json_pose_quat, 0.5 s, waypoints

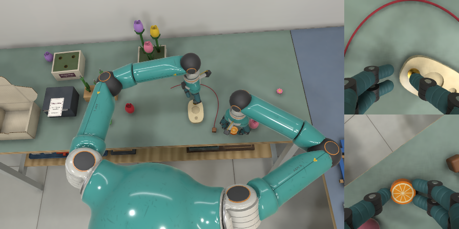R 438 -183 769, 1 0 -100, 28 96 0, 27, tips 0 -22 145, 12 22 147, -12 22 147. L 538 8 786, 0 0 -100, -76 -66 0, 20, tips 0 19 146, 12 -18 147, -12 -18 146. Base. Camera -85 -172 1908, 42 19 -89, 26 -96 -9
{"right": {"position": [0.438, -0.183, 0.769], "rotation": [0.004, 0.144, 0.990, -0.001], "gripper": 0.027, "thumb": [0.000, -0.022, 0.145], "index": [0.012, 0.022, 0.147], "middle": [-0.012, 0.022, 0.147]}, "left": {"position": [0.538, 0.008, 0.786], "rotation": [0.002, 0.910, -0.415, 0.001], "gripper": 0.020, "thumb": [0.000, 0.019, 0.146], "index": [0.012, -0.018, 0.147], "middle": [-0.012, -0.018, 0.146]}, "base": [0.000, 0.000, 0.000]}

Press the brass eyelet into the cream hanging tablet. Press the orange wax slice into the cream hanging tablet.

{"right": {"position": [0.438, -0.182, 0.769], "rotation": [0.004, 0.151, 0.989, -0.001], "gripper": 0.013, "thumb": [0.000, -0.017, 0.144], "index": [0.012, 0.018, 0.146], "middle": [-0.012, 0.018, 0.146]}, "left": {"position": [0.541, 0.011, 0.770], "rotation": [0.001, 0.910, -0.415, 0.001], "thumb": [0.000, 0.018, 0.146], "middle": [-0.012, -0.019, 0.146]}, "base": [-0.001, 0.000, 0.000]}
